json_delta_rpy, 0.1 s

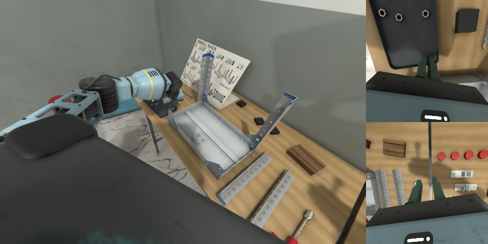R 407 -420 237, 32 -10 -94, -27 -96 1, 26. L 631 377 28, 18 18 -97, 75 -67 1, 6. Base. Head 28 49. Camera 133 37 575, 58 31 -75, 47 -88 0

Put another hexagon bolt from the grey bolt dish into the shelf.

{"left": {"position": {"x": -3.8, "y": -7.9, "z": 12.6}, "rotation": {"roll": 0.0, "pitch": 0.0, "yaw": -0.9}, "grip": 0.00}}
